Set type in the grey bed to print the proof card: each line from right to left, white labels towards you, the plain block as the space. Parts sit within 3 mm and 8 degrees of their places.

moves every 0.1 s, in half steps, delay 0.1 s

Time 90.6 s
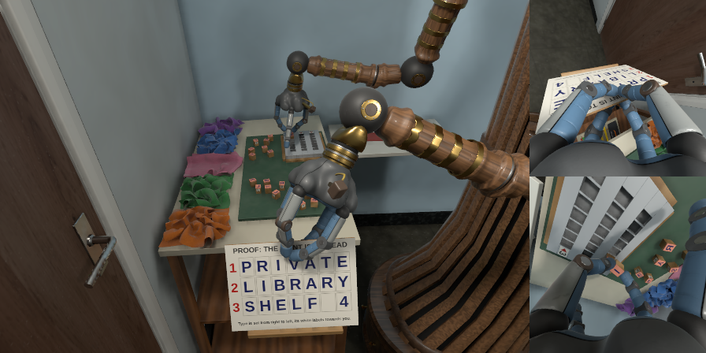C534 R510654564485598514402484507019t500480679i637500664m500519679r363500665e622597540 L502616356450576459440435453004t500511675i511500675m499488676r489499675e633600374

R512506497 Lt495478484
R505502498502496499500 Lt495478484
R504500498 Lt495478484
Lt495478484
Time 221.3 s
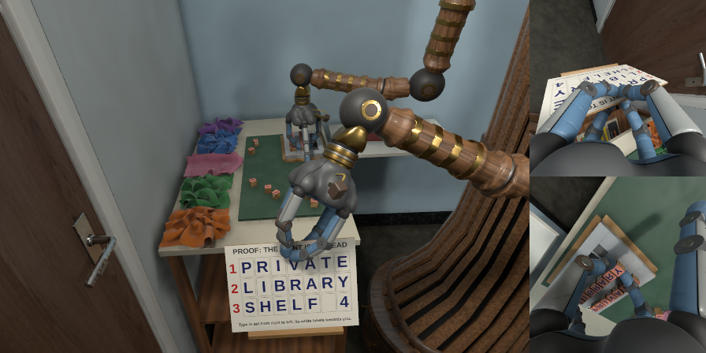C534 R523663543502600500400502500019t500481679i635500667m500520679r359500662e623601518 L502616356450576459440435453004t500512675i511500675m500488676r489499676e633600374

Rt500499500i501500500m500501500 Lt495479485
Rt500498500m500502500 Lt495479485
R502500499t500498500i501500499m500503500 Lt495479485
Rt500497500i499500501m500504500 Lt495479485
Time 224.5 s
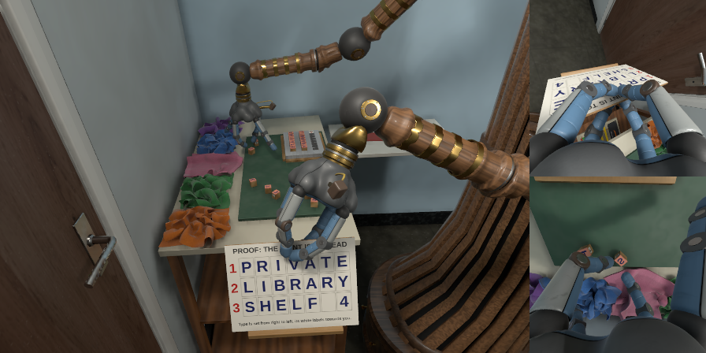C534 R467661553500600500431500428028t500476679i643500660m500524679r360500662e570571551 L501616356450576459440435454004t500512675i511500675m500488676r489499676e633600374

Lt495479485
R504496498 Lt495479485
Lt495479485
Lt495479485
Lt495479485
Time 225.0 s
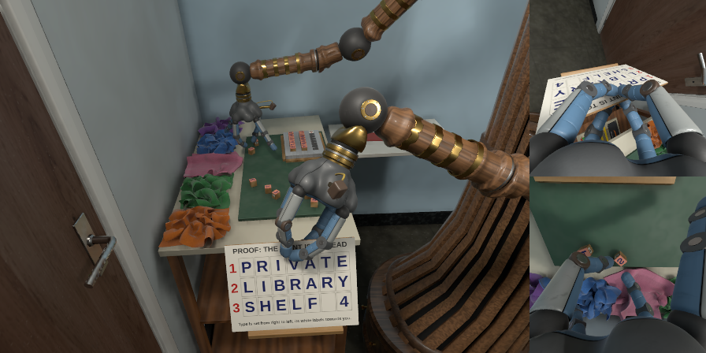C534 R467660553500600500431500428028t500476679i643500660m500524679r360500662e570572551 L501616356450576459440435454004t500512675i511500675m500488676r489499676e633600374

Lt495479485
Lt495479485
R506504495 Lt495479485
R512516488501500502500 Lt495479485
R513522490 Lt495479485
R506522495 Lt495479485
R504518498 Lt495479485
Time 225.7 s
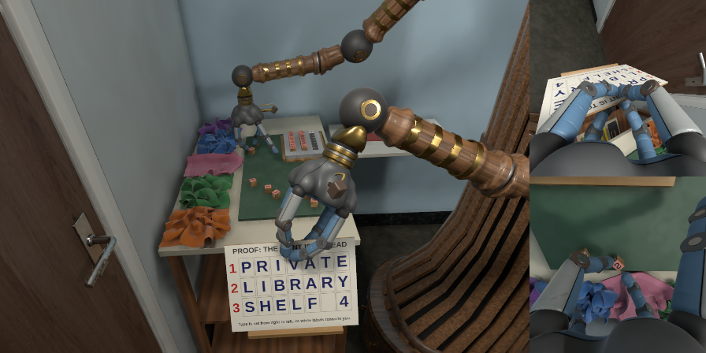C534 R468664552500600500431500428028t500476679i643500660m500524679r360500662e571573549 L502616356450576459440435454004t500512675i511500675m500488676r489499676e633600374

R502512499 Lt495479485
R502506499 Lt495479485
Lt495479485
Lt495479485
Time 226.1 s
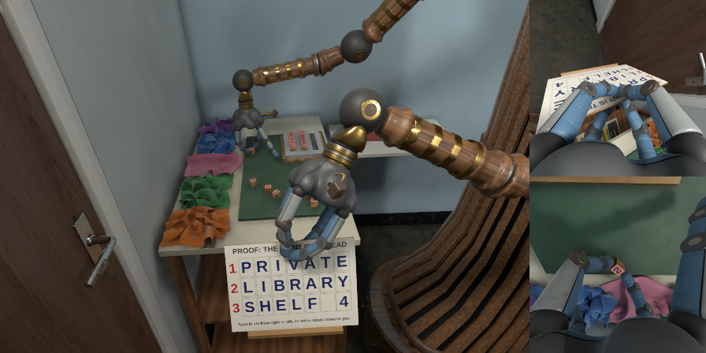C534 R468667552500600500431500428028t500476679i643500660m500524679r360500662e571573549 L501616356450576459440435454004t500512675i511500675m500488676r489499676e633600374

Lt495479485
Ri503500497m500498499r495500495 Lt495479485
Rt500504500m500494499 Lt495479485
Rm500495500 Lt495479485
Rt500504500m500496500 Lt495479485
Rt500505500m500495500 Lt495479485
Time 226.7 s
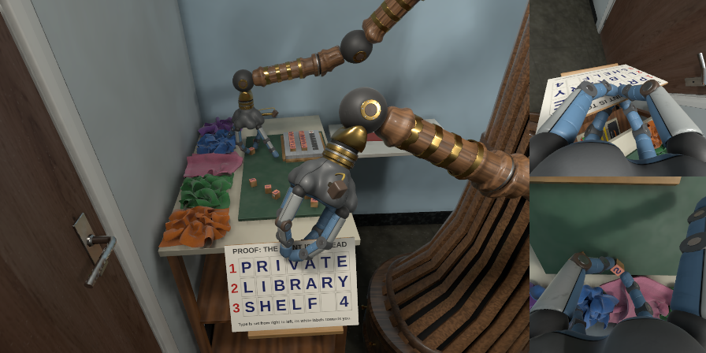C534 R468667552500600500431500428021t500479679i642500661m500520679r360500663e571573549 L501616356450576459440435454004t500512675i511500675m500488676r489499676e633600374

Rt500501499i503500497m500497498 Lt495479485
Rt500501499i501500499m500497498r497500497 Lt495479485
R504490498i500500499r498500498 Lt495479485
R504480498t500502499i500500499r498500498 Lt495479485
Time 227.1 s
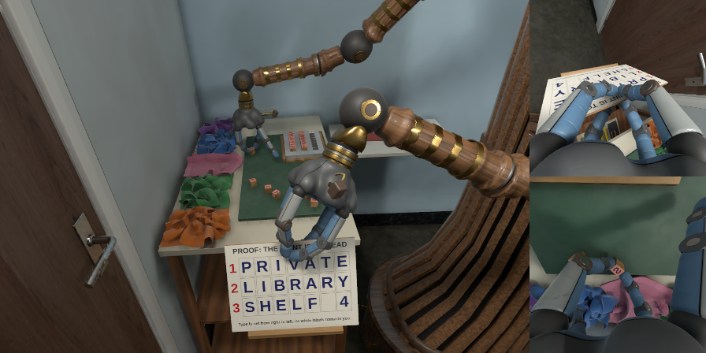C534 R469667552500600500431500428019t500480679i641500662m500518679r361500663e571573549 L501616356450576459440435454004t500512675i511500675m500488676r489499676e633600374

R503468501i501500499m500498499r497500498 Lt495479485
R503458501 Lt495479485
R515458504501506502500 Lt495479485
R535464510503512501500 Lt495479485
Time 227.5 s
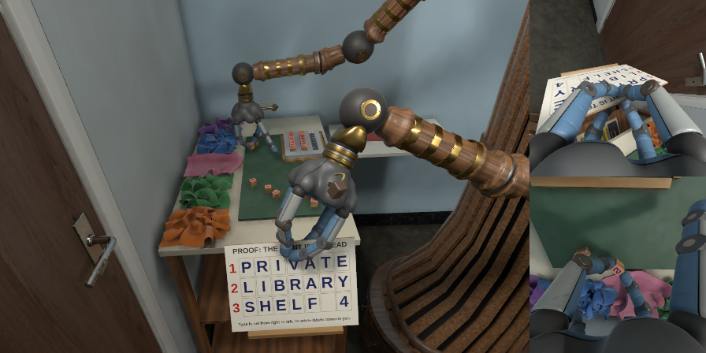C534 R469660552499600500431499428019t500480679i637500665m500519679r360500663e573574550 L501616356450576459440435454004t500512675i511500675m500488676r489499676e633600374

R566466520503522503500 Lt495479485
R593468530505530506500 Lt495479485
R609478536505536506500 Lt495479485
R611490537505536506500i503500497r501500501 Lt495479485
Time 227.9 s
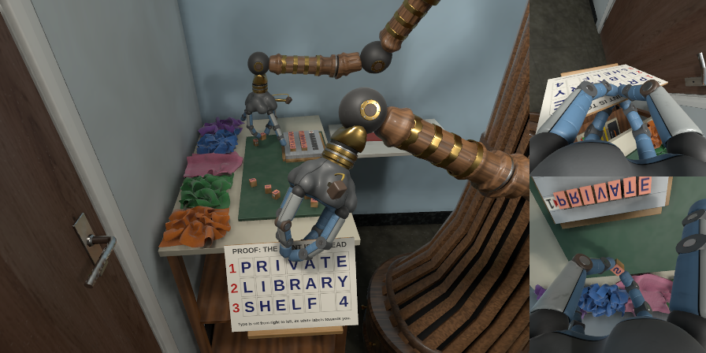C534 R484652557495600503419498442019t500480679i637500665m500519679r359500662e589584550 L501616356450576459439435454004t500512675i511500675m500488676r489499676e633600374

R611498536507536506500e600550448 Lt495479485
R608500535507538506500 Lt495479485
R608500535505536506500 Lt495479485
R609502536504536509500 Lt495479485
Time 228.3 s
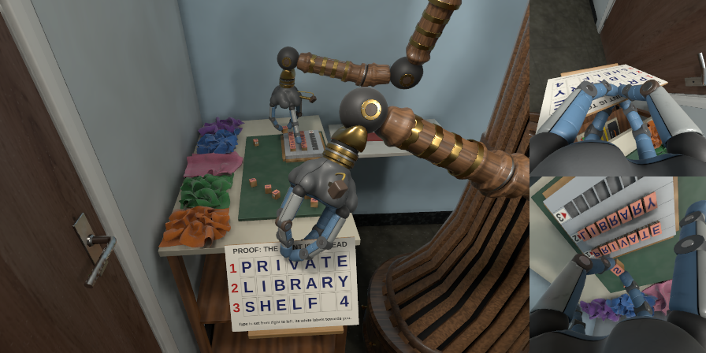C534 R511651567490599509405493469019t500480679i635500667m500519679r359500663e617598532 L501616356450576459440435453004t500512675i511500675m500488676r489499676e633600374

R609508536504536509500 Lt495479485
R605516534505534506500 Lt495479485
R582518526504528505500 Lt495479485
R551516516503518503500 Lt495479485
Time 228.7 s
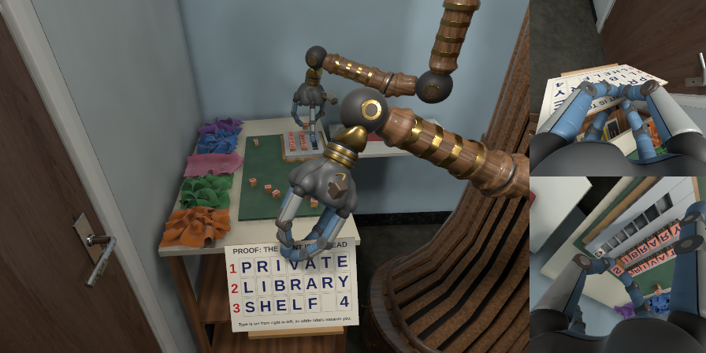C534 R530653573486598514401487491019t500480679i635500667m500519679r360500663e627601514 L502616356450576459440435453004t500512675i511500675m500488676r489499676e633600374

R526510510503510501500 Lt495479485
R511506506 Lt495479485
R505502502 Lt495479485
Lt495479485
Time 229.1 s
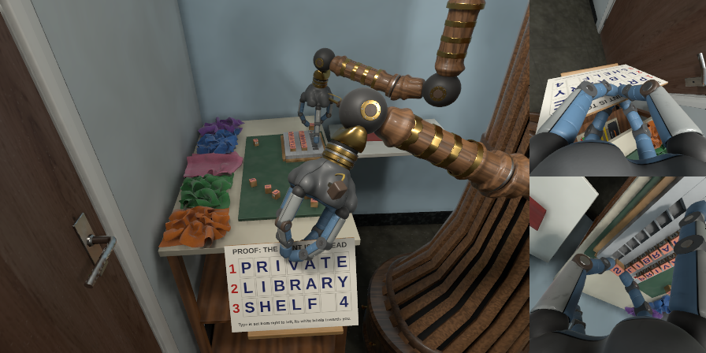C534 R535656575486598516401486497019t500480679i635500667m500519679r360500663e630601506 L501616356450576459440435453004t500512675i511500675m500488676r489499676e633600375

Lt495479485
Lt495479485
Lt495479485
Lt495479485
Lt495479485
Lt495479485
Lt495479485
R502500499 Lt495479485
Lt495479485
Lt495479485
Lt495479485
Lt495479485
R501502502 Lt495479485
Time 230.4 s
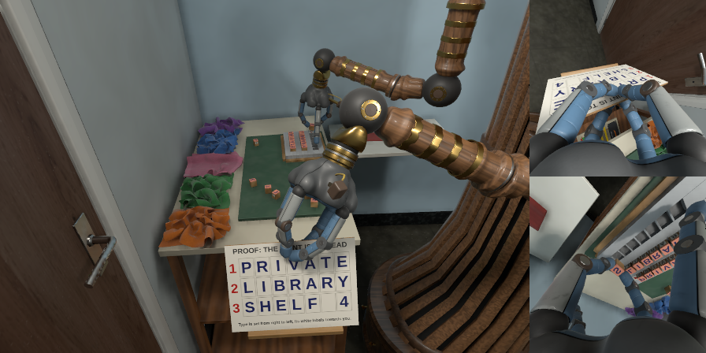C534 R535656575486598516401486497019t500480679i635500667m500519679r360500663e630601506 L501616356450576459440435453004t500512675i511500675m500488676r489499676e633600375

R500510500499498503500 Lt495479485
R500516500 Lt495479485
R502516499 Lt495479485
R503514501 Lt495479485
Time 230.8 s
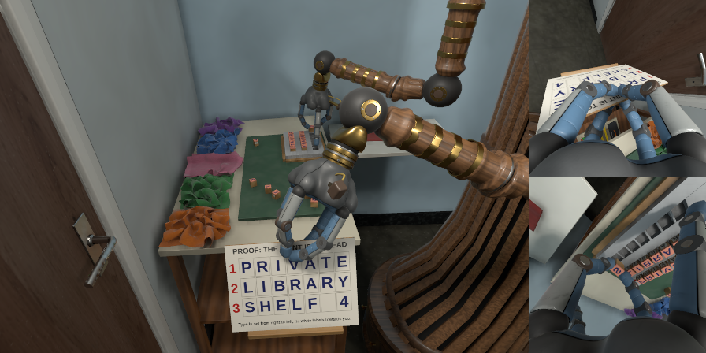C534 R534658575485598515401485497019t500480679i635500667m500519679r360500663e630601506 L501616356450576459440435453004t500512675i511500675m500488676r489499676e633600375

R503514501 Lt495479485
R503510501 Lt495479485
R504504498 Lt495479485
Lt495479485
